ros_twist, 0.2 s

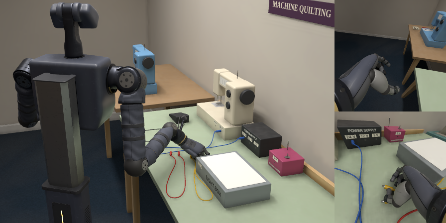R 352 -455 4, 46 -12 -88, -26 -97 0, 12, tips 18 28 107, 18 66 108, 6 44 74, -10 40 66, -22 39 60. L 535 168 194, 54 -31 -79, -50 -87 0, 48, tips 15 -4 124, 15 -89 125, 6 -43 74, -10 -40 66, -21 -39 60. Base. Camera -1309 -734 894, 90 24 -36, 25 -97 -1

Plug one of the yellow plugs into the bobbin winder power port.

right_twist: {linear: {x: -0.005, y: -0.027, z: -0.022}, angular: {x: 0.00, y: 0.00, z: 0.00}}
right_gripper: {position: 0.011}
right_thumb: {thumb_x: 0.000, thumb_y: 0.000, thumb_z: 0.000}
right_index: {index_x: 0.000, index_y: 0.000, index_z: 0.000}
right_middle: {middle_x: 0.000, middle_y: 0.000, middle_z: 0.000}
right_ring: {ring_x: 0.000, ring_y: 0.000, ring_z: 0.000}
right_little: {little_x: 0.000, little_y: 0.000, little_z: 0.000}
left_twist: {linear: {x: 0.000, y: 0.000, z: 0.000}, angular: {x: 0.00, y: 0.00, z: 0.00}}
left_gripper: {position: 0.048}
left_thumb: {thumb_x: 0.000, thumb_y: 0.000, thumb_z: 0.000}
left_index: {index_x: 0.000, index_y: 0.000, index_z: 0.000}
left_middle: {middle_x: 0.000, middle_y: 0.000, middle_z: 0.000}
left_ring: {ring_x: 0.000, ring_y: 0.000, ring_z: 0.000}
left_little: {little_x: 0.000, little_y: 0.000, little_z: 0.000}
cmd_vel: {linear: {x: 0.000, y: 0.000}, angular: {z: 0.00}}
